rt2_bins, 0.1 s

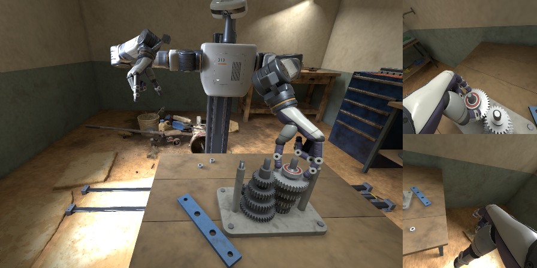R 461 -357 224, 20 28 -94, 82 -57 0, 72, tips 15 -12 123, 15 106 124, 7 44 75, -10 40 66, -22 39 60. L 800 32 147, 28 -19 -94, -57 -82 0, 30, tips 16 -14 124, 15 -75 126, 7 -44 66, -10 -42 59, -21 -41 53. Base. Camera 1124 -206 386, -90 6 -43, 5 100 3

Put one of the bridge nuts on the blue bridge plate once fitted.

0 128 128 128 128 128 128 64 128 128 128 128 128 128 128 128 128 128 128 128 128 128 128 128 128 128 128 128 128 170 128 127 128 128 126 128 128 128 130 128 128 129 128 128 129 128 128 128
